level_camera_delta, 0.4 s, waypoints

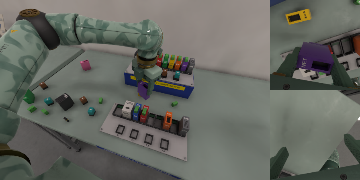R 572 230 88, 0 100 0, 40 0 -92, 110. L 39 335 329, 0 100 0, 63 0 -78, 56. Base. Head 22 47. Camera 481, 0 73 69, 100 0 0

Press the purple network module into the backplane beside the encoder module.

R500500500 L582493431499571499490 B500500500 E497501
